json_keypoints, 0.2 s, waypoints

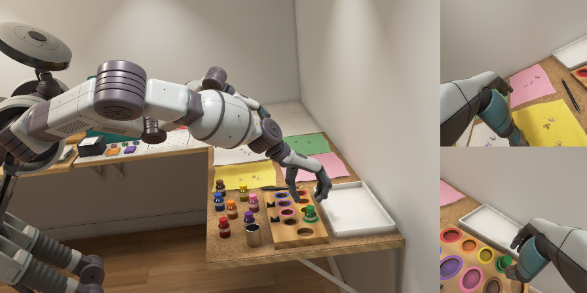R 882 -431 110, 1 1 -100, 98 -22 1, 43, tips 22 26 153, 30 90 155, 6 90 155. L 855 47 187, 0 0 -100, -100 0 0, 119, tips 22 14 152, 30 -130 154, 6 -130 154. Base. Camera 414 -1594 759, 17 92 -34, 97 -23 -13
{"right": {"points": [880.9, -431.8, 230.1, 851.5, -423.8, 109.8, 913.2, -437.6, 110.4], "thumb": [21.7, 26.2, 153.5], "index": [30.1, 89.8, 154.9], "middle": [5.9, 89.8, 154.7]}, "left": {"points": [854.7, 47.2, 306.9, 785.1, 47.1, 187.0, 924.1, 47.1, 186.9], "thumb": [21.5, 13.5, 151.9], "index": [29.9, -129.6, 153.6], "middle": [5.8, -130.2, 154.5]}, "base": [0.0, 0.0, 0.000]}

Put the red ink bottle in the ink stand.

{"right": {"points": [844.8, -422.6, 236.1, 815.0, -414.5, 115.9, 876.7, -428.3, 116.3], "thumb": [21.4, 25.6, 153.5], "middle": [6.0, 89.9, 154.6]}, "left": {"points": [854.2, 46.9, 307.3, 784.8, 46.9, 187.3, 923.8, 47.0, 187.4]}}
